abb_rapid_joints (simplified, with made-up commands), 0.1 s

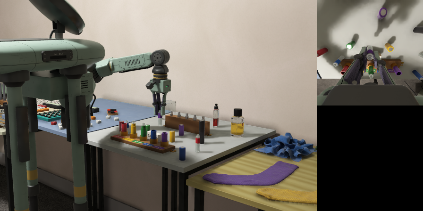R joints -43 108 69 112 65 101 110, 617 -125 128, 1 0 -100, -9 -100 -1, 17. Torso joints 619. Base. Camera -848 -1199 512, 79 58 -19, 60 -80 0
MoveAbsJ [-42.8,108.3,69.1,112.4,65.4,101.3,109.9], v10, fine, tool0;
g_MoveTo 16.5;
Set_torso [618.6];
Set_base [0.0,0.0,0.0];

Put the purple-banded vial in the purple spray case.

MoveAbsJ [-39.1,111.0,66.8,114.6,61.0,100.6,102.7], v300, fine, tool0;
g_MoveTo 0.4;
Set_base [-0.2,0.1,0.0];
